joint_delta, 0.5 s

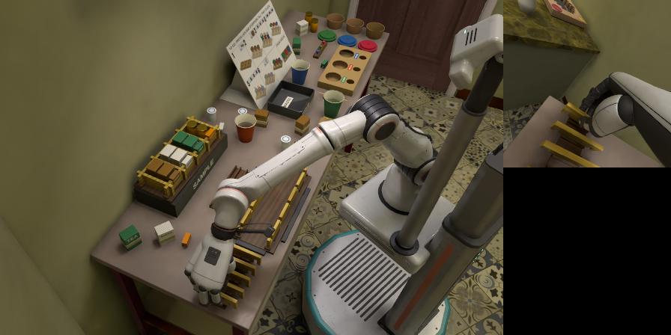R joints -74 36 78 23 49 -75, 159 721 70, 0 0 -100, -42 91 0, 4, tips 21 54 176, 34 80 177, 9 79 178, -14 58 87, -30 57 78. Torso joints 461. Base. Camera -296 1007 1188, 50 -44 -75, -64 -77 1

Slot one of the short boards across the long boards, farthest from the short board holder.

R555391586489558444496t503526490i498488495m499487494r500502493l500502495 B500500500
